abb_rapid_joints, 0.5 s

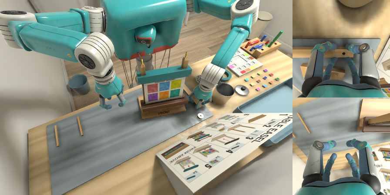R joints 105 71 -85 97 111 -91 12, 476 -291 225, 0 -1 -100, 82 57 -1, 38, tips 0 -26 123, 26 0 123, 0 26 123, -26 0 123. L joints 101 34 -106 81 -72 63 110, 514 107 23, 1 0 -100, 65 76 0, 33, tips 0 24 122, 24 0 122, 0 -23 122, -22 0 123. Torso joints 372. Base. Camera 772 -273 646, -52 19 -83, 37 93 -2
T_ROB_R: MoveAbsJ [105.1,70.7,-85.5,96.7,110.9,-91.2,12.0], vmax, fine, tool0;
T_ROB_R: g_MoveTo 38.2;
T_ROB_R: Set_thumb [0.0,-25.7,123.0];
T_ROB_R: Set_index [25.9,0.0,123.2];
T_ROB_R: Set_middle [0.0,25.8,123.2];
T_ROB_R: Set_ring [-25.8,0.0,123.2];
T_ROB_L: MoveAbsJ [100.9,33.6,-105.9,80.8,-71.9,62.6,110.2], vmax, fine, tool0;
T_ROB_L: g_MoveTo 33.4;
T_ROB_L: Set_thumb [0.0,24.1,121.9];
T_ROB_L: Set_index [24.3,0.0,122.4];
T_ROB_L: Set_middle [0.0,-22.8,122.5];
T_ROB_L: Set_ring [-22.5,0.0,122.6];
Set_torso [372.4];
Set_base [0.0,0.0,0.0];

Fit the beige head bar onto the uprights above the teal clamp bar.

T_ROB_R: MoveAbsJ [105.1,70.7,-85.5,96.8,110.9,-91.2,12.1], vmax, fine, tool0;
T_ROB_R: g_MoveTo 38.3;
T_ROB_R: Set_thumb [0.0,-25.9,123.0];
T_ROB_R: Set_index [26.2,0.0,123.3];
T_ROB_R: Set_middle [0.0,26.2,123.3];
T_ROB_R: Set_ring [-26.1,0.0,123.3];
T_ROB_L: MoveAbsJ [105.8,38.1,-103.2,85.4,-69.3,67.3,106.8], vmax, fine, tool0;
T_ROB_L: g_MoveTo 18.6;
T_ROB_L: Set_thumb [0.0,0.5,108.4];
T_ROB_L: Set_index [-10.7,0.0,100.4];
T_ROB_L: Set_middle [0.0,10.3,100.1];
T_ROB_L: Set_ring [12.5,0.0,99.0];
